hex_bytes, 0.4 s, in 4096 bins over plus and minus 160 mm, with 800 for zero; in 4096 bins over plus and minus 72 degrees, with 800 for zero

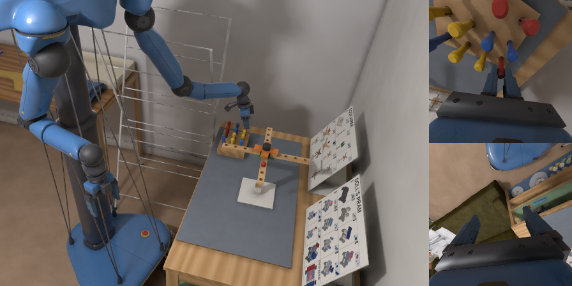R -326 1032 893, 11 99 -8, 58 0 81, 94. L 247 1113 1549, 21 98 1, -2 0 100, 18. Base. Camera 2004, 4 63 78, 100 -7 0

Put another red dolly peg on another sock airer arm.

8008008008008008000007077A84CA8007F0800FFF800800800
